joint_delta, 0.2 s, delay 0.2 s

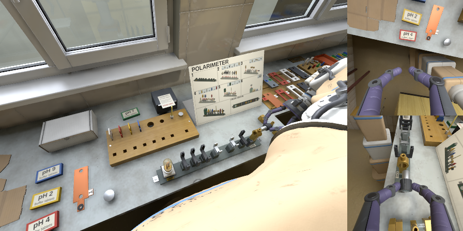R joints 38 75 -112 25 -37 94 78, 141 -614 102, 18 68 -71, 97 -24 2, 21, tips 0 -17 146, 0 20 146. L joints 115 58 -106 137 -84 13 -102, 274 327 249, -2 0 -100, 0 -100 0, 14, tips 0 16 146, 0 -15 147. Torso joints 587. Base. Head -35 51. Camera 76 -46 650, 51 -36 -78, -58 -82 0

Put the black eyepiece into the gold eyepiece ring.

R508521523559435456456485t500521491i500468485 L500499500500500500501501t500500500i500500500 B500500500
